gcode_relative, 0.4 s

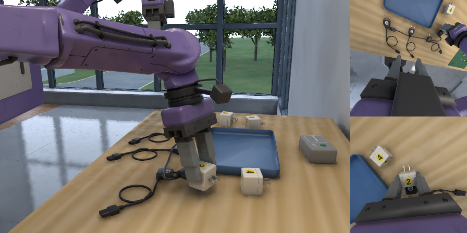R 594 -193 48, 22 -13 -97, -55 -84 -1, 39. L 481 59 241, 5 -24 -97, 1 -97 24, 40. Camera 603 -741 302, -10 96 -27, 100 10 -2

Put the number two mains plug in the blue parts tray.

T1 G91 G1 X-7.4 Y31.1 Z59.9 A11.5 B-4.8 C9.5 S29.0
T2 G91 G1 X16.0 Y-37.0 Z-27.4 A-15.7 B-3.0 C1.0 S38.1
